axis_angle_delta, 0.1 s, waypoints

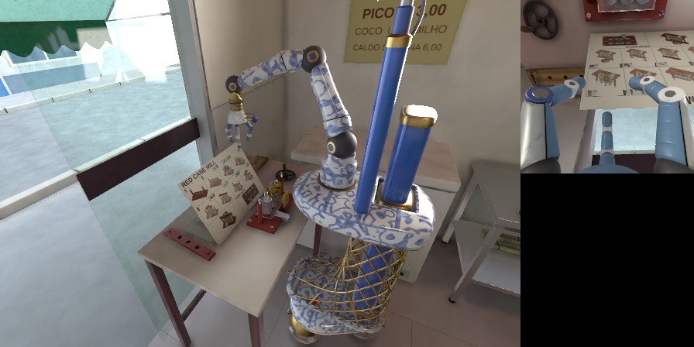R 512 28 303, 0 1 -100, 53 85 0, 72, tips 0 -44 146, 38 22 147, -38 22 146. Base. Camera -74 912 772, 41 -75 -53, -89 -46 -4

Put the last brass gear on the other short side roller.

position: 2.6 0.3 1.5; rotation: 0.02 -0.03 -1.00 4.6; gripper: 7.2; thumb: 0.0 0.0 0.0; index: 0.0 0.0 0.0; middle: 0.0 0.0 0.0
base: 0.0 0.0 0.0
